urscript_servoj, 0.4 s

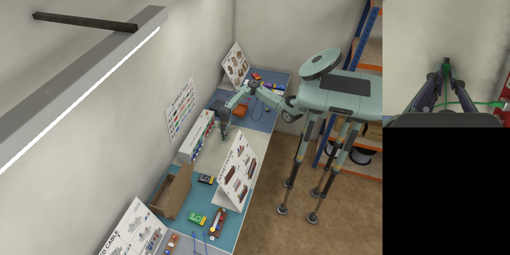R joints 33 95 -87 111 96 -91 -13, 653 182 19, 0 0 -100, 100 2 0, 15. Torso joints 601. Base. Camera 197 1523 1517, 34 -63 -70, -91 -41 -8
servoj([0.5684, 1.6604, -1.5106, 1.9333, 1.6772, -1.5951, -0.2202])
rq_move(223)
set_torso([0.601])
set_base([0.000, 0.000, 0.0000])

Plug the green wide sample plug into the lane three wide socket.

servoj([0.5507, 1.6867, -1.4714, 1.9112, 1.7145, -1.6255, -0.1623])
rq_move(255)
